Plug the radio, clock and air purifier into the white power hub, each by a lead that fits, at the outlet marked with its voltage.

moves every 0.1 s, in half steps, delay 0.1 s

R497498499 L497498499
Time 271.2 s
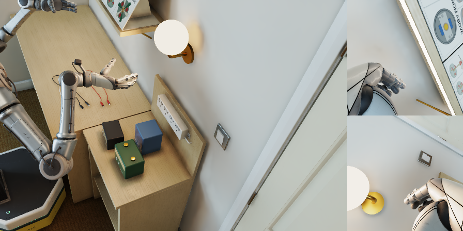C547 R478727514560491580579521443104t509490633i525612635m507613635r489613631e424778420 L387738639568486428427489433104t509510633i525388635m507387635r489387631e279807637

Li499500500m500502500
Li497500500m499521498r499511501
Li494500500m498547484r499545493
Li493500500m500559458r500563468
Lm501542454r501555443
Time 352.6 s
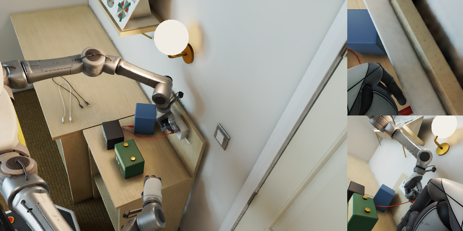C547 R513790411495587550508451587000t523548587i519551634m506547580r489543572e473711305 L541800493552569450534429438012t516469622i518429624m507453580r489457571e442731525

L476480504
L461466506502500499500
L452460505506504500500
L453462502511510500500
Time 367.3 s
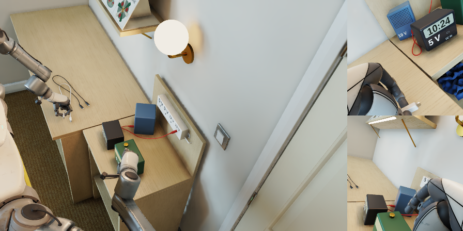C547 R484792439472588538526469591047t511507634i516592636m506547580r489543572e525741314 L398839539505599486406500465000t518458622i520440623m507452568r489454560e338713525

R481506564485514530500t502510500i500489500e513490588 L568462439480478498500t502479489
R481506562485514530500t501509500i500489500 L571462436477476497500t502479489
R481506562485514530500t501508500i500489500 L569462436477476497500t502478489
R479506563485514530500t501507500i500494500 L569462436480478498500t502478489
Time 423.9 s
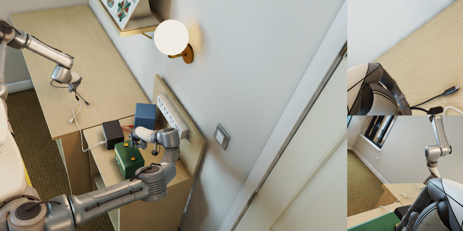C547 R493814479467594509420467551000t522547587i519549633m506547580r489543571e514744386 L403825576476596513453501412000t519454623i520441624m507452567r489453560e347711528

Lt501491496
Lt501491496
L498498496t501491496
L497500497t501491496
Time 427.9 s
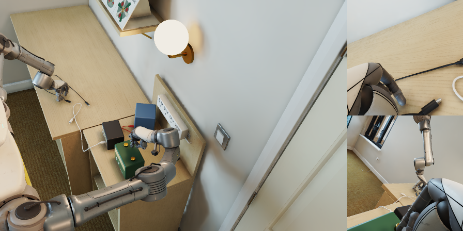C547 R493814479467594509420467551000t522547587i519549633m506547580r489543571e514744386 L386851584507600498465501406013t516470622i518429623m507453580r489457571e340728528

L531502476496492491500
L520510481498494494500
L512514486
L505510491501500497500
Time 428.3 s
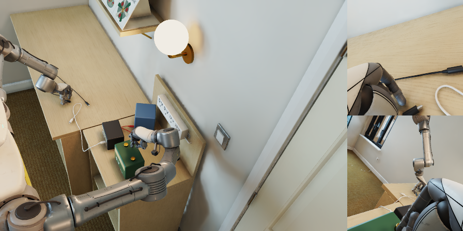C547 R493814479467594509420467551000t522547587i519549633m506547580r489543571e514744386 L391853579513599496470500405013t516470622i518429623m507453580r489457571e339730528

hold
Li500500501
Lt500499500i500501500m500500499
Lt500495499i501505499m500500497r500500498
Lt501487496i502512495m500500496r500500497
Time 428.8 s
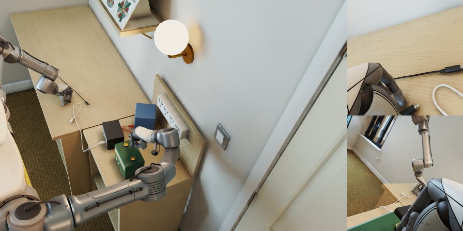C547 R493814479467594509420467551000t522547587i519549633m506547580r489543571e514744386 L392853579514599497470501405012t516469622i518430623m507453580r489457571e339731528

Lt502479493i504519491r500500497
Lt502479493i504519491m500500497r500500497
Lt501482494i503516493m500500497r500500497
Lt501483494i503516493m500500497r500500497
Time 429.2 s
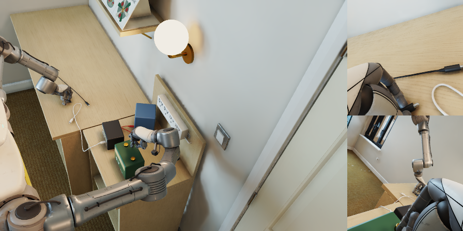C547 R493814479467594509420467551000t522547587i519549633m506547580r489543571e514744386 L392854579514599496470501405000t518459620i519438620m507453575r489457567e339732528

Lt501487496i503513495m500500497r500499497
Lt500493498i501508497m500500497r500499497
Lt500493498i501507498m500500497r500499497
Lt500490497i500509496m500500497r500499497
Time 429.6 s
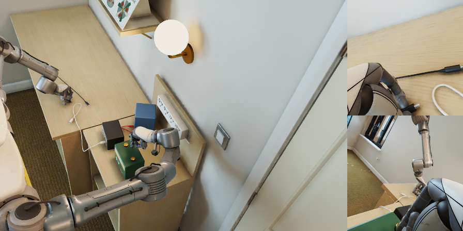C547 R493814479467594509420467551000t522547587i519549633m506547580r489543571e514744386 L392853579514599496470501405000t518460621i520439621m507453572r489456563e339731528

Lt501488495i502511494m500499497
L498496496t501484493i503515492r500499498e515498505
R499496498 L498476496t501482492i503516491r500498499e512480503
L500452496t502481491i504517490m500499499e499464498
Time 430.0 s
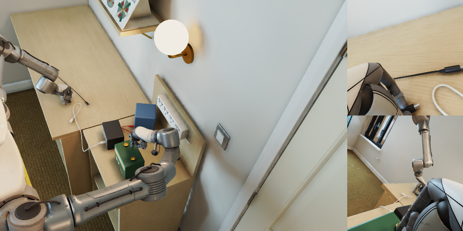C547 R493814479467594509420467551000t522547587i519549633m506547580r489543571e514744386 L392853579514599496470501405000t518460621i519439621m507452568r489454560e339731528

R498506496 L502440490t502480491i503519489e491460495
R498516494 L510438476498498501500t502480491e488458492
R498514494 L524446453496496500500t502480492i504519490
L540454429494496496500t502480491
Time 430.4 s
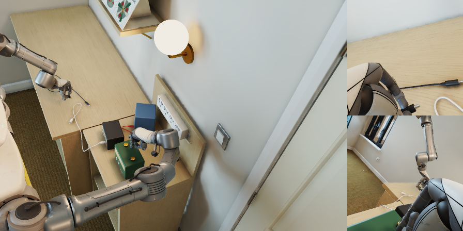C547 R493816479467594509420467551000t522547587i519549633m506547580r489543571e513746387 L394840576514599496471500404000t518459621i520439622m507451567r489453560e336722527

L548458417494496496500t502480491
L550458412494494496500t502479491i504519489
L552460407494494496500t502479491
L552464407494494496500t502479491
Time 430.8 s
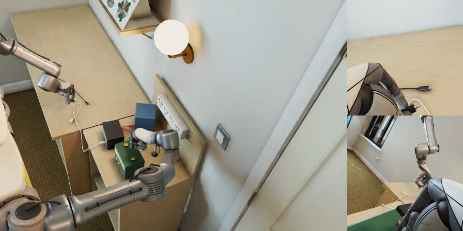C547 R493817479467594509420467551000t522547587i519549633m506547580r489543571e513746387 L404832559517598493475498403000t518459621i519439622m507451567r489453560e333716524

R499498498 L554470406492494497500t502480490
L555476405492494497500t502480490e531506513
L555482405494492496500t502480490e542512517
L555486405494492496500t502480490e552520520
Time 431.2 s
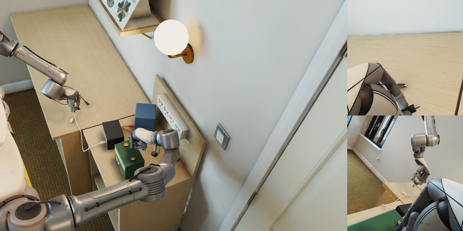C547 R493817479467594509420467551000t522547587i519549633m506547580r489543571e513746387 L414826541520598490479494402000t518459621i519439622m507451567r489453560e335716525

L555490405494494496500t502480490
L555494403494494496500t502480490
L555498403494494496500t502480490
L555500403494494496500t502480490i504519488
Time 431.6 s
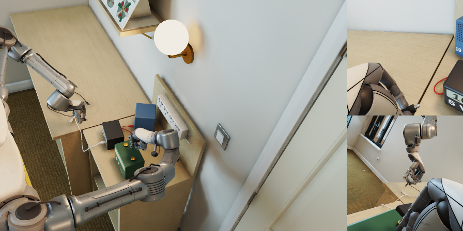C547 R493817479467594509420467551000t522547587i519549633m506547580r489543571e513746387 L428824519524596487485490402000t518459621i519439622m507451567r489453560e347721529

L555504403494494496500t502480490e595548514
L555508403494494496500t502480490e604550510
L553512404496494495500t501482492i503517490
L553516404496492495500t502481491i504518489
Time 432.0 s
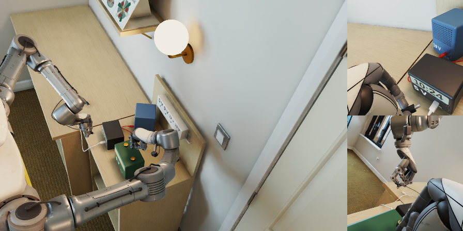C547 R493817479467594509420467551000t522547587i519549633m506547580r489543571e513746387 L440825498528595484489486401000t518459621i520439622m507451567r489453560e366731532

L554522406496492495500t502480490i504519488
L552526407496494495500t502480491i503519488
L552532407495494493500t502480491
L551534409495494493500t502480491
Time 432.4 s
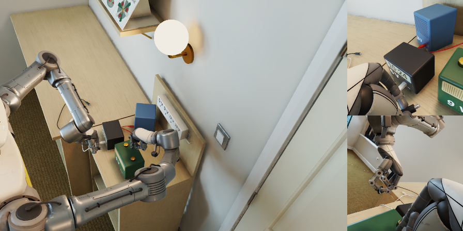C547 R493817479467594509420467551000t522547587i519549633m506547580r489543571e513746387 L452831478532593483494484402000t518459621i519439622m507451567r489453560e389747529

L548534413496494495500t502480490
L544532419496494495500t502480490
L536526435t502480490
L526516454498498496500t502480491
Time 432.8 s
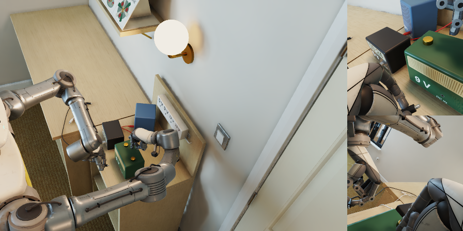C547 R493817479467594509420467551000t522547587i519549633m506547580r489543571e513746387 L462838460536591481498480402000t518459621i520439622m507451567r489453560e407763518

L511508476t502482492i503517490
L501502491t501487495i502512493r500500499
Lt500492497i501508496m500500499
Lt500492497
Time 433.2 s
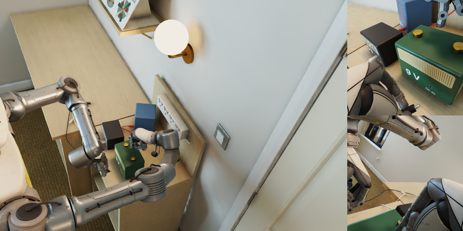C547 R493817479467594509420467551000t522547587i519549633m506547580r489543571e513746387 L465840456537591481499480402000t518460621i520439622m507451567r489453560e412767514

L499498498t500492497
Lt500491497m500500501r500500501
hold
R498506496 L503500501494492502500
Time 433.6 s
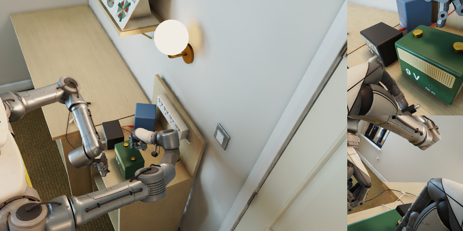C547 R493817479467594509420467551000t522547587i519549633m506547580r489543571e513746387 L465840456537591481498480402000t518460622i519439622m507451567r489453560e412767514

R497520497500502500500 L509508505488480507500
R497528497 L514512507485472511500t501490496
R497526497 L516514506483468511500t501488495i502511494
R498520496 L514514507480468510500t501485494i502513493
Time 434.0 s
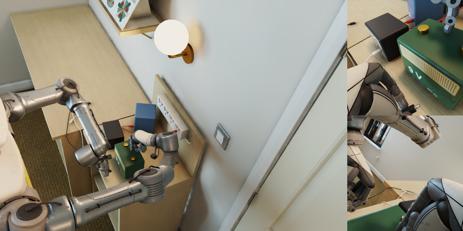C547 R493821479467594510421467551000t522547587i519549633m506547580r489543571e512749387 L467842457535591479515472405000t518460622i519439622m507451568r489453560e411769514

R498514496 L512514508482468510500t501483492i503515491
R498512496 L515512509482470510500t502481491i504517490
R498514496 L516514508482472510500t502479490i504519488
R498518496 L523510512486478508500t502480491
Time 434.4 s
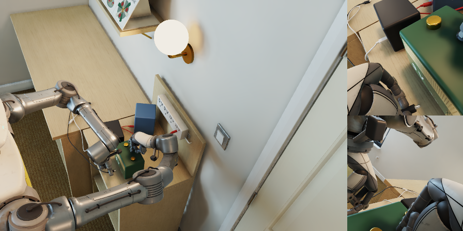C547 R493823479467594510421467551000t522547587i519549633m506547580r489543571e511752388 L470845459534590474539461416000t518459621i519439622m507451568r489453560e410773512

Ri499501501 L528506514493488505500t502479490i504520488
Ri499502501 L524502511498496501500t502479490
R497518497i499504501 Lt502481492i504518490
Ri499505501 Lt501486495i502513493m500500499r500500499
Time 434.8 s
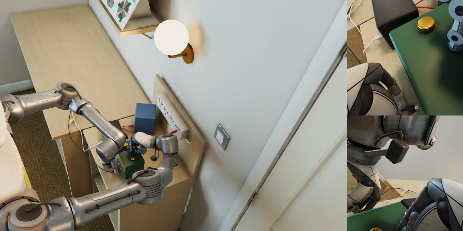C547 R493823479466594510421466551000t522548587i519550634m506547580r489543571e511752388 L475847461533590473547459422000t518459621i520439622m507451568r489453560e411774511

Lt501491497i502509496
Ri498506502 Lt501491497
Ri499504502 Lt501491497
Ri498508503 L501498502t501491497m500500501r500500501
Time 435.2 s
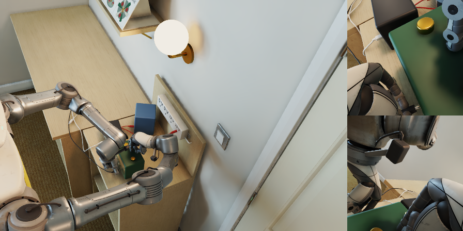C547 R493823479466594510421466551000t522548587i519551634m506547580r489543571e511752388 L475847461533590473547459422000t518460622i520439623m507451567r489453559e411774511

Ri499504501 L500498504
hold
hold
Ri499504501
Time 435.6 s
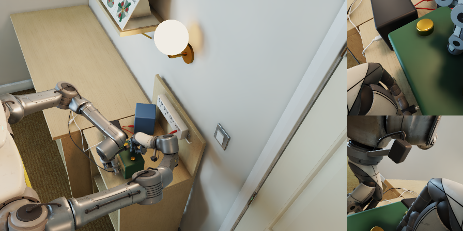C547 R493824479466594510421466551000t522547587i519550634m506547580r489543571e511752388 L475846462533590473547459422000t518460622i520439623m507451568r489453560e411774512

Ri499504501 L500500500
hold
L503500503
L509500505
L510500504
L509500505
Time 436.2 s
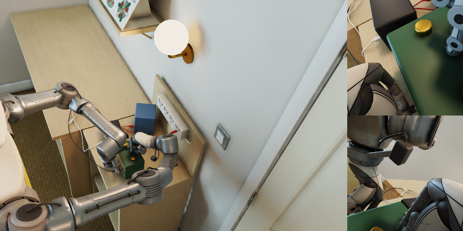C547 R493824479466594510421466551000t522547587i519549634m506547580r489543571e511752388 L476847462533590473547459422000t518460622i520439623m507451568r489453560e411774511

L506500504t501488496i501511495
Ri499505502 Lt502486494i502513493
Lt502484493i503515492
Ri498506502 Lt502481491i503517490
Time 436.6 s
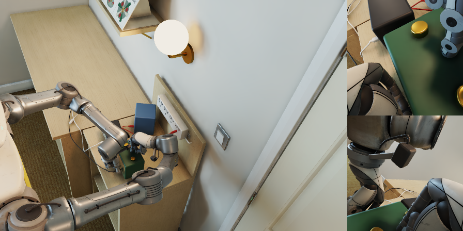C547 R493823479467594510421466551000t522547587i519549634m506547580r489543571e511752388 L477847463533590473547459422000t518460622i519439623m507451568r489453560e411774511

Ri498508502 Lt502479490i503519488
L505500502t503477489i504521487
Ri498508502 L510500504t503478489i503522486
L514498507502500499500t503478489
